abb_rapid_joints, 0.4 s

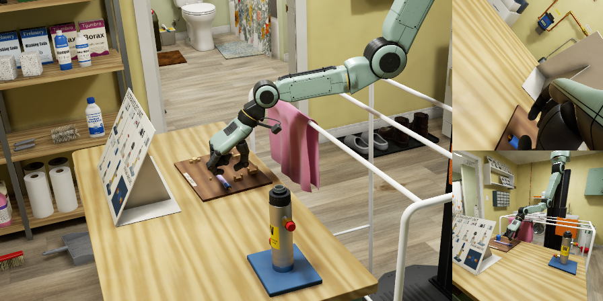R joints 17 18 66 5 -45 -26, 678 -168 75, 1 -20 -98, 100 5 0, 17, tips 22 30 129, 23 81 130, 8 53 90, -13 48 80. Torso joints 839. Camera 1108 1253 830, -26 -87 -42, -94 32 -8
MoveAbsJ [17.3,18.0,65.6,4.7,-45.4,-26.3], vmax, fine, tool0;
g_MoveTo 17.5;
Set_thumb [22.0,30.1,128.8];
Set_index [23.0,80.7,130.2];
Set_middle [7.9,52.8,89.9];
Set_ring [-13.2,48.3,80.1];
Set_torso [838.9];

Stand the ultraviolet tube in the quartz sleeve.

MoveAbsJ [18.6,19.0,62.9,5.3,-43.6,-27.6], vmax, fine, tool0;
g_MoveTo 15.3;
Set_thumb [22.1,31.5,128.7];
Set_index [23.0,80.3,130.3];
Set_middle [7.9,51.8,89.9];
Set_ring [-13.2,48.3,79.3];
